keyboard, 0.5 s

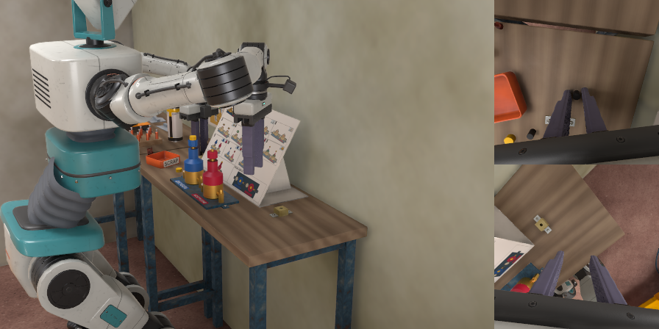R 13 465 1374, 0 100 0, -36 0 -93, 48. L -159 611 1963, 0 100 0, 72 0 69, 20. Base. Camera 629, 0 32 95, 100 0 0

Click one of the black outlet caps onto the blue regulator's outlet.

L> r24 s2 x20
